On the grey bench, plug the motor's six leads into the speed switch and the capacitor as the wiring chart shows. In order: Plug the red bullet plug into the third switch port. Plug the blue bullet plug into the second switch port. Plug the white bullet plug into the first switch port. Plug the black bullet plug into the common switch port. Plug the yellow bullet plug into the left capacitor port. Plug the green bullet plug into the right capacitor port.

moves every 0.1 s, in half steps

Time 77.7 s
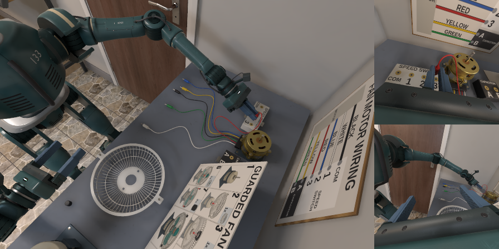C559 R425625305544508590583459463110e356678275 L572653350573543446440500420010e475610425

hold
hold
hold
hold
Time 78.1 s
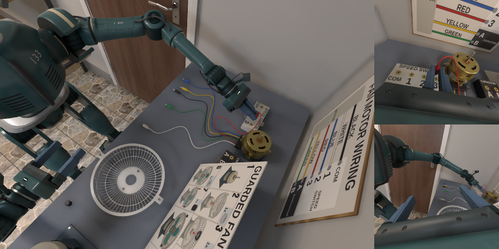C559 R425625305544508590583459463110e356678275 L572653350573543446441500420010e475610425

hold
hold
hold
hold
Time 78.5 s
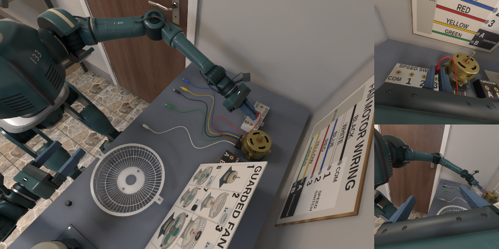C559 R425625305544508590583459463110e356678275 L572653350573543446441500420010e475610425

hold
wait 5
L496504496498500498500
L493508491498500496500
L493510493498500496500
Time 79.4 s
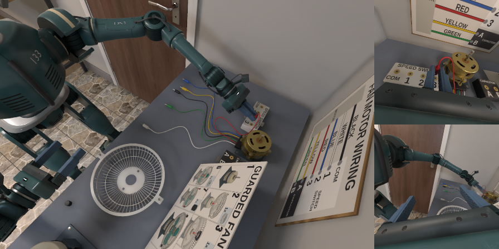C559 R425625306544508590583459463110e356678275 L571654349573541446441500420010e475612425

L498512496
L500512500
L500514498
L500512500
